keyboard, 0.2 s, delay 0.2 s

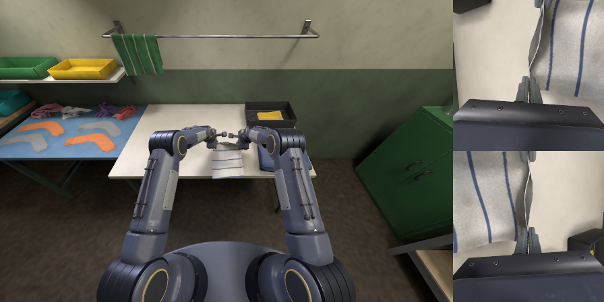R 73 717 685, -23 83 50, -1 -52 86, 3. L -64 716 695, 22 83 51, 1 52 -85, 3. Base. Head 0 49. Camera 1603, 0 75 66, 100 0 0

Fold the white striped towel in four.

R> r3 s5 i1 L> r3 s5 i1
